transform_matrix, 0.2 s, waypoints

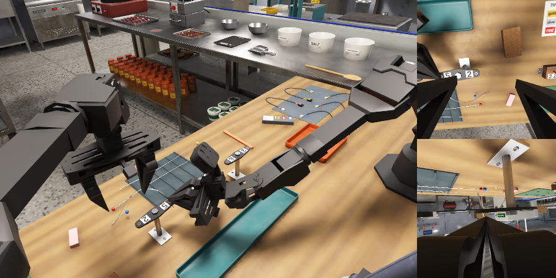R 379 124 96, 76 55 -35, -58 81 2, 0. L 349 232 201, 2 2 -100, 5 100 2, 66. Camera -33 340 559, 65 -52 -56, -64 -76 -4
right matrix: -0.300 -0.583 0.755 0.379 -0.189 0.812 0.552 0.124 -0.935 0.023 -0.354 0.096; gripper: 0.000
left matrix: -0.999 0.048 0.021 0.349 0.049 0.999 0.024 0.232 -0.020 0.025 -0.999 0.201; gripper: 0.066

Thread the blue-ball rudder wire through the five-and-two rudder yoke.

right matrix: -0.302 -0.583 0.755 0.378 -0.193 0.813 0.550 0.123 -0.934 0.020 -0.358 0.093
left matrix: -0.999 0.048 0.021 0.349 0.048 0.999 0.023 0.232 -0.019 0.024 -1.000 0.201
